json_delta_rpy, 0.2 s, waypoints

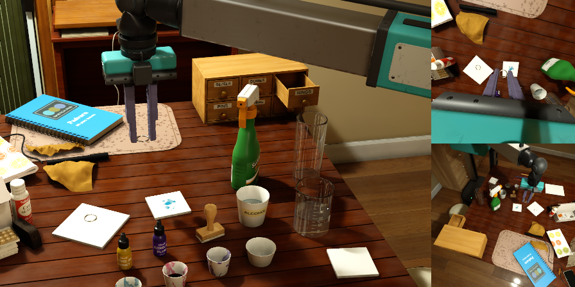R 506 673 158, 0 0 -100, 6 -100 0, 25. Camera -578 764 750, 85 -18 -49, -20 -98 2

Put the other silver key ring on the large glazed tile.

{"arm": {"position": {"x": -34.9, "y": 42.0, "z": -3.7}, "rotation": {"roll": 0.4, "pitch": -0.3, "yaw": 0.0}, "grip": 0.18}}
